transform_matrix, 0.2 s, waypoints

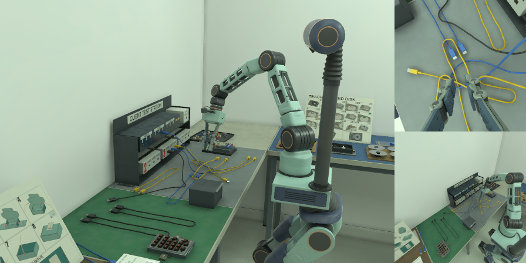R 474 -176 930, 9 37 -93, 97 -24 0, 23. Base. Camera -80 1624 1536, 31 -91 -27, -95 -33 2
matrix: 0.218 0.972 0.089 0.474 0.900 -0.235 0.367 -0.176 0.377 0.000 -0.926 0.930; gripper: 0.023
base: 0.000 0.000 0.000

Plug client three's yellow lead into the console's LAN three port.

matrix: -0.030 0.999 -0.016 0.446 0.924 0.033 0.380 -0.154 0.381 -0.003 -0.925 0.921
